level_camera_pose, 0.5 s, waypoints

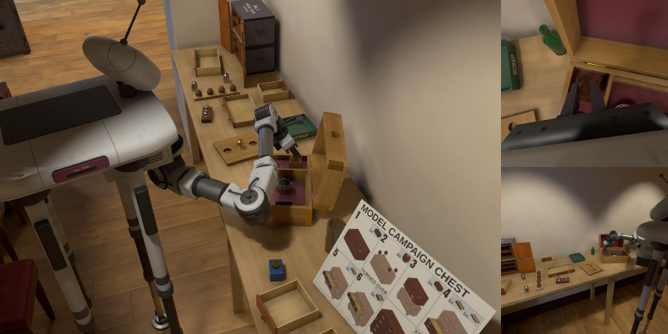R 139 992 1333, 49 85 18, 34 0 -94, 19. Base. Camera 1115, -2 62 79, 100 3 0
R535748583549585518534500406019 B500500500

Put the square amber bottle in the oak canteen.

R535751583550585519535500406000
